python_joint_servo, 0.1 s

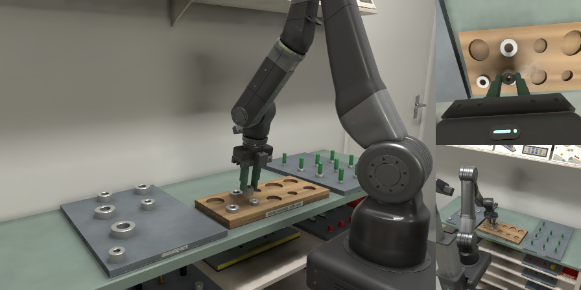R joints -11 31 113 -4 28 20, 453 5 78, 14 -1 -99, -9 -100 -1, 30. Torso joints 501. Base. Camera -213 694 420, 74 -64 -23, -65 -76 0
arm.servo_j([-0.198, 0.537, 1.969, -0.070, 0.496, 0.349])
arm.gripper.move(0.030)
torso.move(0.501)
base.move(0.000, 0.000, 0.000)

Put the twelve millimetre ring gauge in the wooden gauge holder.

arm.servo_j([-0.057, 0.525, 1.991, -0.043, 0.484, 0.186])
arm.gripper.move(0.017)
